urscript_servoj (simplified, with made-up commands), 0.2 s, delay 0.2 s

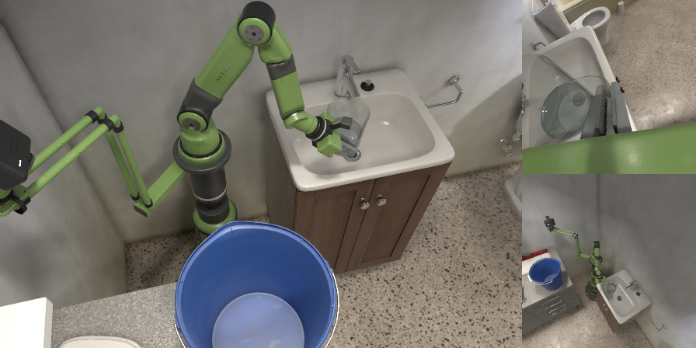R joints -22 26 141 151 43 -3, 382 204 956, 62 45 -65, 57 -82 -3, 9. Camera 587 -599 1906, -33 50 -80, 85 53 -1
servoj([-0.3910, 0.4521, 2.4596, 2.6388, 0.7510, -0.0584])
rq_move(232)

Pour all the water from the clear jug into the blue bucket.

servoj([-0.1637, 0.2024, 2.5172, 2.6647, 0.5355, 0.1163])
rq_move(255)
